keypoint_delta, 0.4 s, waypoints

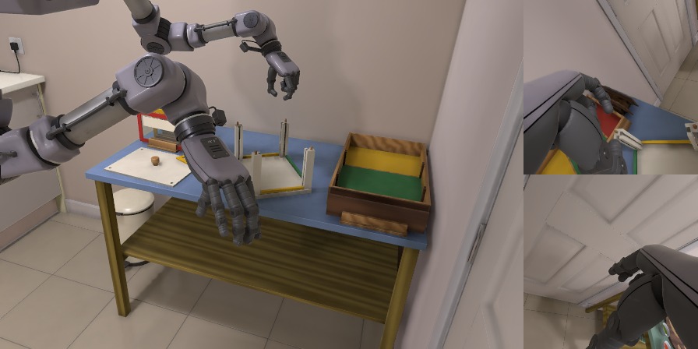R -45 363 532, -3 98 -20, 74 -11 -66, 96, tips 15 -12 123, 26 105 124, 5 106 125, -16 106 122, -40 102 103. L 72 360 1198, 3 100 -3, -69 4 73, 21, tips 15 -21 109, 23 -72 110, 5 -43 74, -11 -40 66, -27 -37 60. Base. Camera 673, 2 46 89, 100 -4 0

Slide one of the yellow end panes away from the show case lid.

R500500500 L494502520497500490504500513t500499500i500502500m500500501r500500499l500500499 B500500500
